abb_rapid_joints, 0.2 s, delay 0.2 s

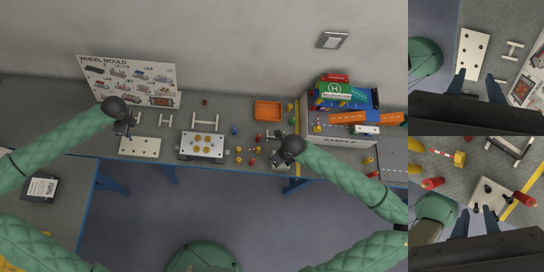R joints 88 69 -81 128 94 -96 -156, 594 -333 93, 0 0 -100, 56 -83 0, 28. L joints 128 54 -123 111 -71 82 133, 709 308 172, 0 0 -100, 99 -10 0, 42. Torso joints 497. Base. Camera 280 -7 1248, 35 0 -94, 0 -100 0
T_ROB_R: MoveAbsJ [88.4,69.3,-80.6,127.5,94.2,-96.5,-155.6], vmax, fine, tool0;
T_ROB_R: g_MoveTo 28.4;
T_ROB_L: MoveAbsJ [127.9,54.4,-122.5,111.3,-70.5,81.9,133.5], vmax, fine, tool0;
T_ROB_L: g_MoveTo 41.7;
Set_torso [496.9];
Set_base [0.0,0.0,0.0];

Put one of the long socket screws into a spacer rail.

T_ROB_R: MoveAbsJ [87.6,69.5,-80.9,127.7,93.3,-95.8,-155.6], vmax, fine, tool0;
